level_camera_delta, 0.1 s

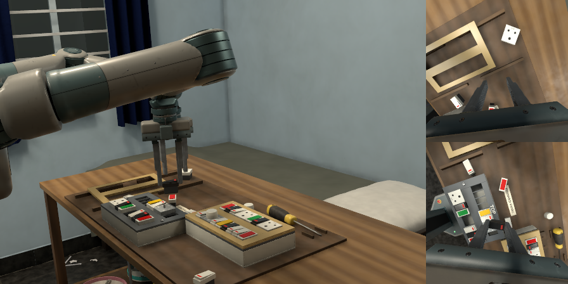R -143 412 1328, 0 100 -1, 99 0 12, 44. L -151 458 1587, 0 100 -1, 96 0 29, 55. Base. Camera 544, -1 23 97, 100 6 0

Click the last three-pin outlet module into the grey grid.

R446512528501455501491 L509506563500444500500 B500500500
